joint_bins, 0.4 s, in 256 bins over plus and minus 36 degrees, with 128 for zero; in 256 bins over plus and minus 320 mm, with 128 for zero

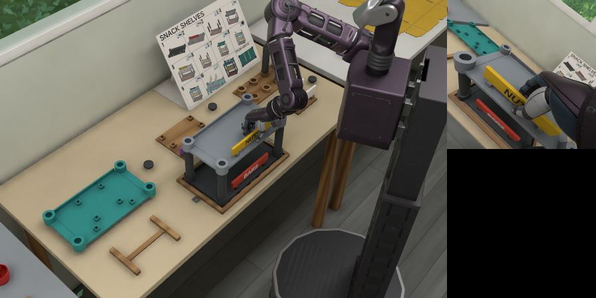R joints 116 -3 -117 130 -118 81 -26, 363 87 192, 7 16 -98, 98 -21 4, 17, tips 13 25 105, 17 54 105, 4 54 105, -10 54 102, -23 56 92. Torso joints 686. Base. Camera 29 1295 1405, 23 -66 -71, -94 -34 1

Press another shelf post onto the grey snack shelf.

137 134 138 130 140 128 120 53 128 128 128 128 128 128 128 128 128 128 128 128 128 128 128 128 128 128 128
